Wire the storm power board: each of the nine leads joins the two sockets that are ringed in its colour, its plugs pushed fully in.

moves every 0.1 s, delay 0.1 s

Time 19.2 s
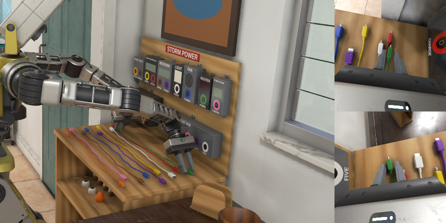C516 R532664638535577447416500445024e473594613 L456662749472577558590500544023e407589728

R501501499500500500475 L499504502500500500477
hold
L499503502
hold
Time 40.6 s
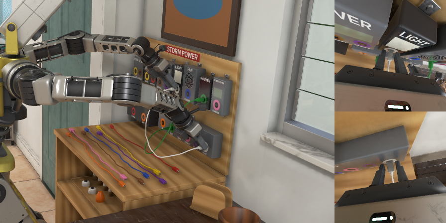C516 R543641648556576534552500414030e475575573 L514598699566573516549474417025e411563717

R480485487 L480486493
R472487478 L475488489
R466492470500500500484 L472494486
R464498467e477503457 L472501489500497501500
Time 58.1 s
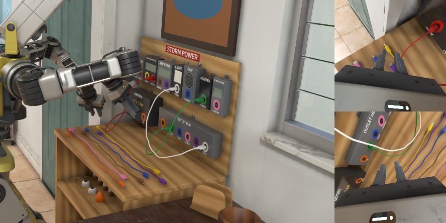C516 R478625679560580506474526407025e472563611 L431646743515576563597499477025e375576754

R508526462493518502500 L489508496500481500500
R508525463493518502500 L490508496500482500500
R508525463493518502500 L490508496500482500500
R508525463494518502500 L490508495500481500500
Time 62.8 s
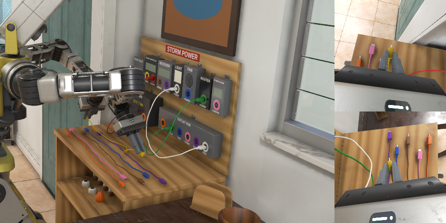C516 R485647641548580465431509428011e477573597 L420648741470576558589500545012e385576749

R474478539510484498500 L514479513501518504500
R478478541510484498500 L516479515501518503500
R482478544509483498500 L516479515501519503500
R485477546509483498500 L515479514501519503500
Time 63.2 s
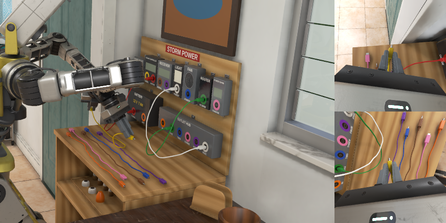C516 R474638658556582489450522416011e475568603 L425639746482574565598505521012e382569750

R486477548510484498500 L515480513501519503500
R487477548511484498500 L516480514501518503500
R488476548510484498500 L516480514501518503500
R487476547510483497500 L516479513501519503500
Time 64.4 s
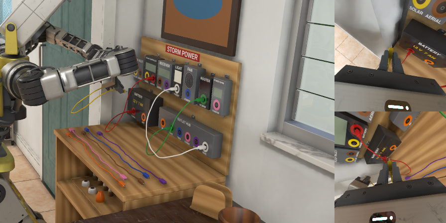C516 R460608719543566562517561423011e468563621 L444612763527572563580519443012e363557754

R505480547510484498500 L515480512502519503500
R515485543507488498500 L516480511501519503500
R526490537505493499500 L517481512501517503500
R532496528 L519486512501512503500
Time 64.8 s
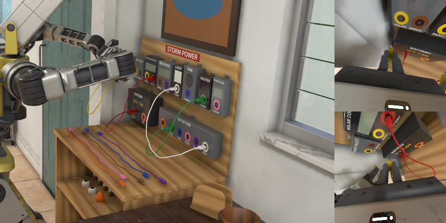C516 R462600739530556577534569437011e466566627 L451604768540573555561524424012e359557755

R532499519501499500500 L519492512501508502500
R523501511 L515497508
R512501506 L508499505
L503500502
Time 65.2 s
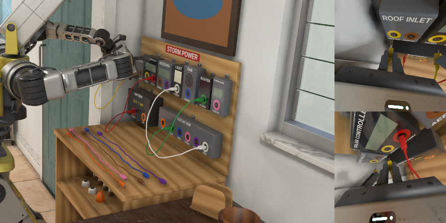C516 R474598749528554580536571439011e463569633 L458600773545574550549526417012e362557754

L501500500
hold
hold
hold
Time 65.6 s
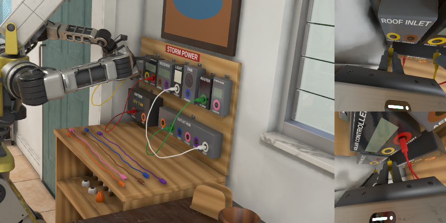C516 R474599749528554579536571439011e463570633 L459600773545574550549526417012e362557754

hold
hold
hold
hold
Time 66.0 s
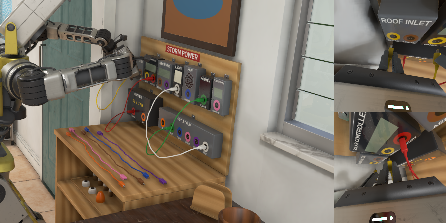C516 R475599749528554579536571439011e463570633 L459600773545574550550526417012e362557754

hold
hold
hold
hold
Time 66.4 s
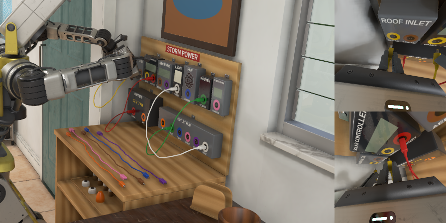C516 R475599749528554579536571439011e463570633 L459600773545574550550526417012e362557754

hold
hold
R505500503 L504500503
R509501505500499501500 L509499506
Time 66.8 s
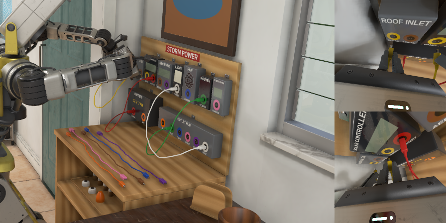C516 R475599749528554579536571439011e463570633 L459600773545574550550526417012e362557754

R510501507 L512499506
R510500507500500500500 L512500506
R510499506 L510500506500501499500
R509500505 L509500506
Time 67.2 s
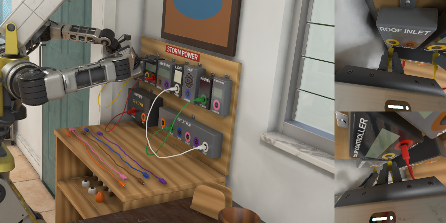C516 R479599752527554579536571439011e462571636 L463599776544574550550526417012e366557753

R510500505500501499500 L509499505500500499500
R513500506 L512499506
R514500507 L512500508501500498500
R515500508502501499500 L513500509
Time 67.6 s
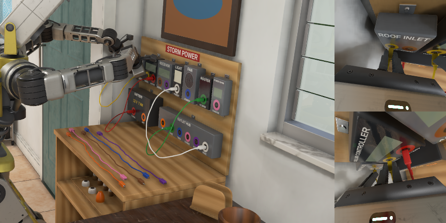C516 R480599753527555579536570438011e460572638 L465599777544575549549526417012e369558752

L512500508
hold
hold
R510500505 L508500506
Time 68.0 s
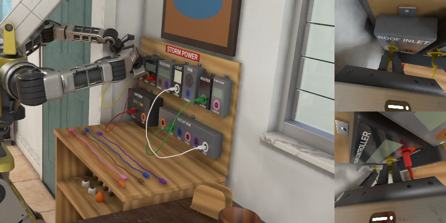C516 R481599753526556579536570438011e459573639 L466599778544575549549526417012e371558752

R508500504502502498513 L506500504502501497513
R505500502 L504500503
R500501500 L499502500501500499500
R495499495 L494497496
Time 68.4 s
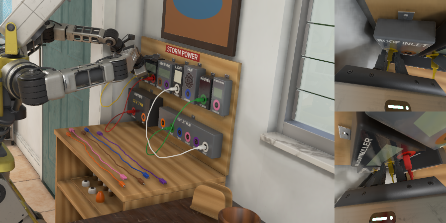C516 R483599754528554579536570439025e460572638 L468599779546573550549526417025e370558752

R494494491 L492491494
R490490484 L488487489
R484489479 L481486485
R471490476 L473489481500499500500
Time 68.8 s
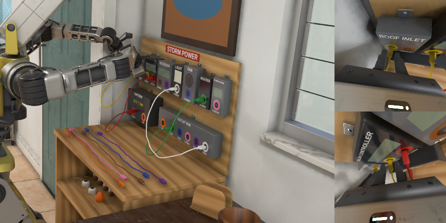C516 R480597750529554579536570439024e463570634 L464596776546573550549526417025e366557753

R460493474 L467495479499497500500
R458496472499501501500e505482481 L469504480499493499500
R464500470498503501503 L474512481499488498500
R482510464495508502500 L479517481499485498500e500496498
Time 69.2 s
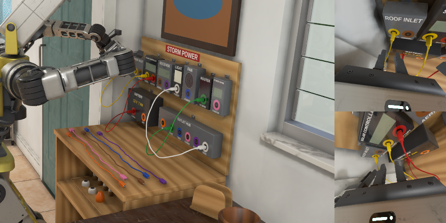C516 R465593739529554579536570439024e466563625 L452594767545573552554525419025e357555754

R500519458493512502500 L481519481499484498500
R511525453491515503500 L481518481499483498500
R514527452490517503500 L481519480499483498500
R515527451490517503500 L481519480499483497500
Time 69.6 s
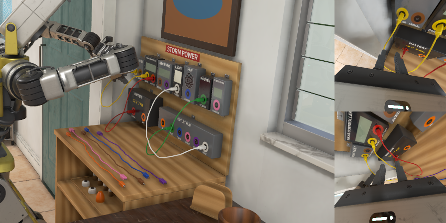C516 R463600721539561569524566428027e469560617 L443601759534572561572522434025e358554754

R516527451490517503500 L481519481499483497500
R516527451490517503500 L482519481498483497500
R515527451489517503500e503499486 L483520481498483498500
R514527451489517503500 L485522481499483497500
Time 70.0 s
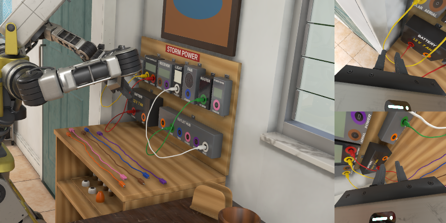C516 R470611701551571548502555417027e472561609 L435609750522571566587517453025e365554752

R514526451490517503500 L488524481499483497500
R514526450490517503500 L490525481499483497500
R513526450490517503500 L491525482499483497500
R513525451490517503500 L490525481499483497500
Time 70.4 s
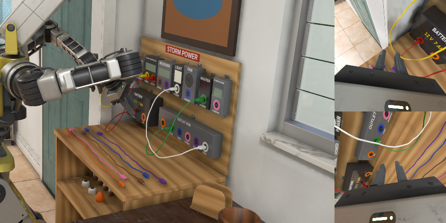C516 R477622680557579523478542412027e474562603 L430619742508572569596513476025e375557750

R513525451490517503500 L490525481499483498500e525505487
R512525451490517503500 L490525481499484497500e524500484
R512525451490517502500 L491525481499484497505
R511525451490517502500 L493526482498483497500
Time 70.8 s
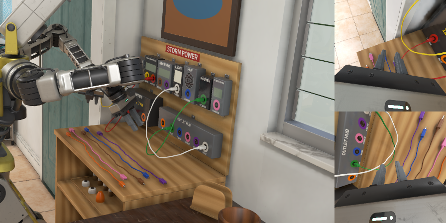C516 R483633659557582497455528415027e475566596 L426630734494572569600508500025e386560745

R511524451491517503500 L498527484498483497500
R511524451491517503500e501509483 L503528485499483497500
R511524451490517503500 L506529486499483497500
R511524452490517503500 L507529488499484497500
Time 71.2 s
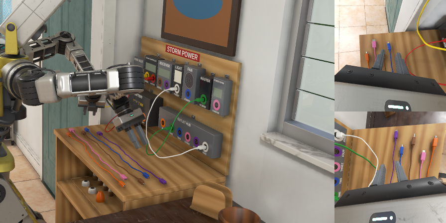C516 R488644638550582472434515426027e476571588 L425642727480574564597504525030e394568741

R511523453490516503500 L508528489499484497500
R515521461492514502500 L514525494499487497500
R520518472493512502500 L520520500499490498500
R525512491496507501500 L523513507499494499500
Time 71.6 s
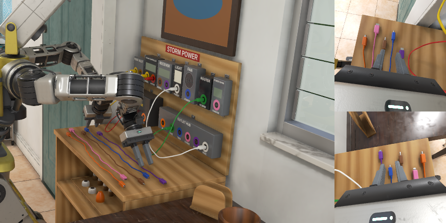C516 R494654618538578451418503442027e477576582 L429654722469576557589501546030e401578736

R527507507498503500500 L524506511
R520502511 L517502510
R511501507 L509501505
hold
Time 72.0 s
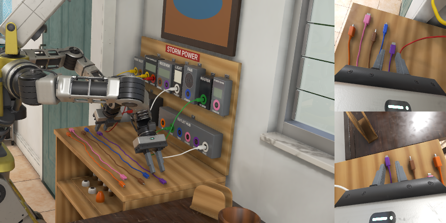C516 R504657618533576444414500448027e477579587 L438657726467577555586501551030e404582733

R501500501
hold
hold
R501506498 L500503502
R503512496 L499507505501500500500
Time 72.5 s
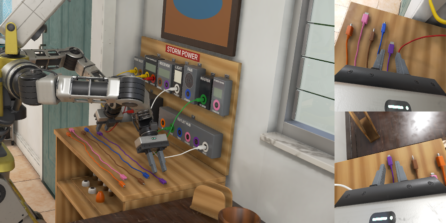C516 R505657619533576445414500448027e477579587 L439657726467577555586500551030e404582732

R504515494 L498510507
R505513493 L496509508
R505510491501500500500 L495507510
R505506490 L495505509
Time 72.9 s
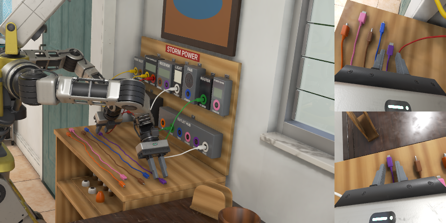C516 R506663617533576445414500448027e477582587 L438661729467576556586500551030e403584733

R503502494 L497503506
hold
L500500500
R501501498500500500472 L500499499500500500470
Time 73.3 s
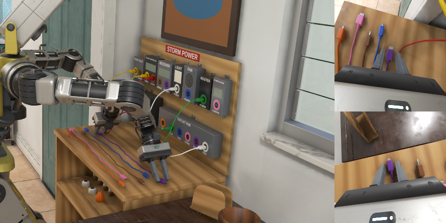C516 R508664615533577446414500448028e477582585 L436662732467576556586500551030e402584735

hold
hold
hold
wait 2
R499498503 L502497498
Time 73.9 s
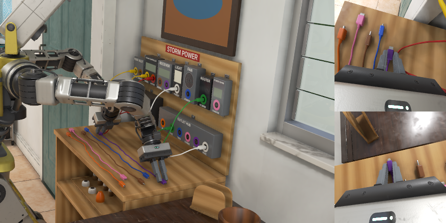C516 R508664614533577445414500448014e477582585 L436662731467576556586500551017e402584735

R497494505 L503493494
R491489506 L501488490
R483486503 L496487487
R472486496500498500500e498487490 L485490485
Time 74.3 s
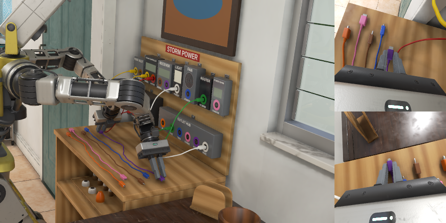C516 R505661616533577446415500448014e477581585 L437659728467576556586500551017e403583734

R464487492500496500500e497489485 L477493485
R461483499499492500500e498489490 L480493490500503500500
R462478511499487501500 L488491496500506500500
R463475519499483501500 L497489503500509500500
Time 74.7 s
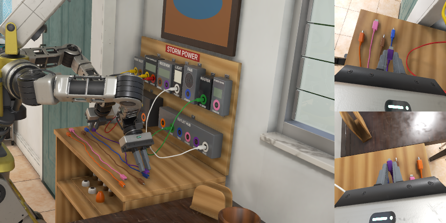C516 R490654615539577449420501440014e476577580 L430655723469576557588500548017e401580736

R464473523500482500500 L504487508500511501500
R467472525500482500500 L508486509500512501500
R471472528500482500500 L508486510500512500500
R481473534500481500500e497479527 L508486510500512500500
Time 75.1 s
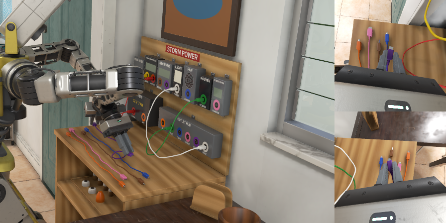C516 R475642624551577461439500421014e476571585 L431649726478576561594500533017e399575738

R492472541500481500500e493469529 L508486510500512500500
R498472545500482501500e490469528 L508486510500512500500
R500471547500482501500 L507486509500512500500
R500472547500481500500 L507486509500512500500
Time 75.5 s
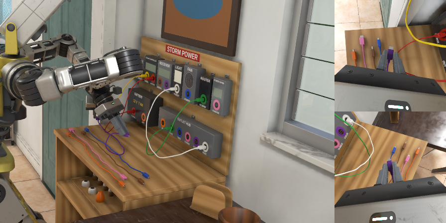C516 R471630642559577476462500407014e473560597 L434643731490576564599500516017e395570741

R501472547500481500500 L508486509500512500500
R503473546500481500500 L508487509500512500500
R507474546501481500500 L508486509500512500500
R514477546501481499500 L507486509500512500500
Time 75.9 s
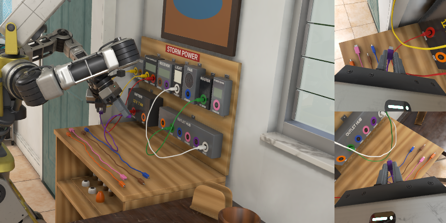C516 R471618662563577493490499401014e470553605 L437638734501576565600500498017e390565743

R520480546500481500500 L508486509499512500500
R524481546500481500500 L508486509500512500500
R525482545501481500500 L508486509500512500500
R524482545501481500500 L507486508500512500500
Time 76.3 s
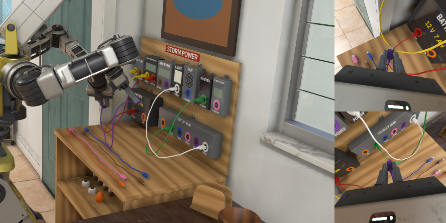C516 R479609682563577511517500401014e468552609 L441631738513576563598500480017e384561746

R524482545500481499500 L507486508500512500500e484490506
R524482544500482499500 L508486508500512499500
R524484542500483500500 L508487508500512500500
R525489534501488500500 L506489506500510500500
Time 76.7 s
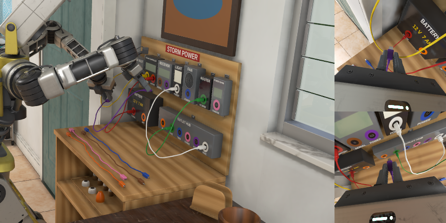C516 R489602701558577527543499410014e467553614 L444625742524576560593500463017e377557749

R523494525501493500500 L504492505500507500500
R516498514
R509500506500499500500 L501499501
hold
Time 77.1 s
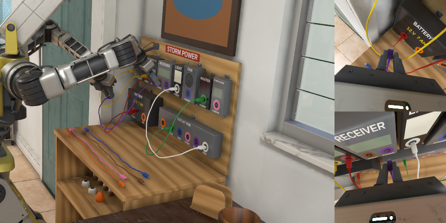C516 R497599710555577533551500414014e466556620 L445623744529576558589500455017e373556750

hold
hold
hold
hold
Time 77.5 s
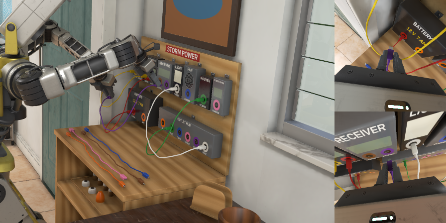C516 R497599710555577533551500414014e466556620 L445623744529576558589500455017e373556750

R500500500
hold
hold
hold
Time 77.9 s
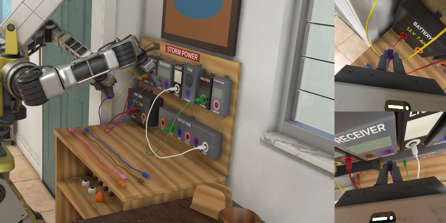C516 R497599710555577533551500414014e466556620 L445623744529576558589500455017e373556750

hold
hold
R504500503
R507501505
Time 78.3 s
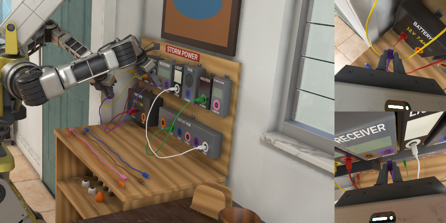C516 R497599710555577533551500414014e466556620 L445623744529576558589500455017e373556750

R509501506500499500500
R510501507
R510500506
R509500505500500499500
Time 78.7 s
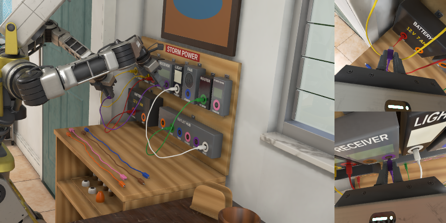C516 R501600713555577533552500414014e466558623 L445623744529576558589500455017e373556750

R509500505
R511500506
R513500507502500498500
R513500507
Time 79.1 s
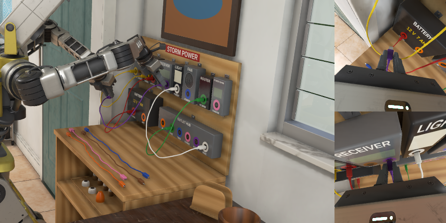C516 R503600714554578532552499414014e465559625 L445622743529576558589500455017e373556750

R512500506
hold
hold
R510500505 L497502499
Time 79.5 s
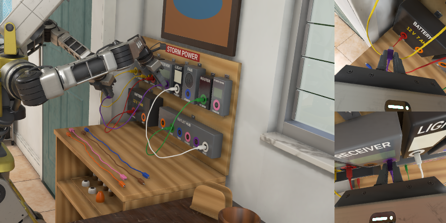C516 R503600714554578532552499414014e465560626 L445622743529576558589500455017e373556750

R508500504502500498513 L491501496
R506500503 L484499492499500500500
R498502499501500499500 L478498488
R495500498 L474497485
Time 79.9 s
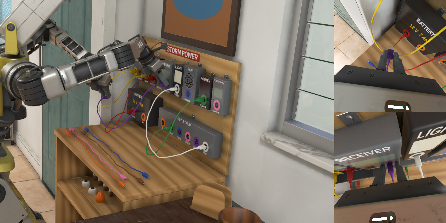C516 R504599715555577533552500414027e465559625 L440622741529576557589500455017e371556751

R494495497 L473497484
R491489495 L473497485
R486486492 L475497486e493493499
R477487487 L480498489
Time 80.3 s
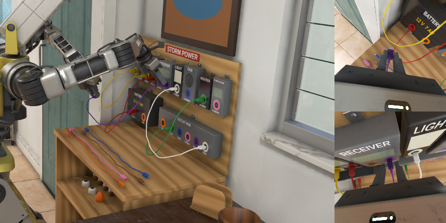C516 R501597713556576533552500414027e465558623 L429621734529576557589499455017e367555752

R471490483 L486498492
R473494485
R480497489 L498500499
R490499494
